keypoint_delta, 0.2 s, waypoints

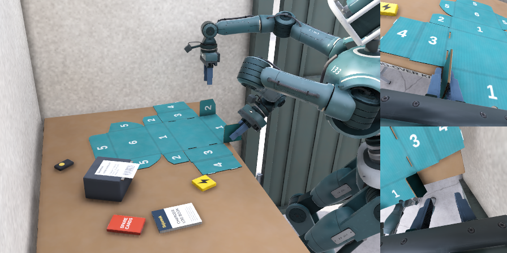R 82 629 1617, 1 100 -7, -20 7 98, 45. L 162 726 1317, -74 61 -28, -36 0 93, 12. Base. Camera 756, 1 47 89, 100 -1 0

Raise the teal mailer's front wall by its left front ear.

R500500500 L500501500500498499500499499 B500500500
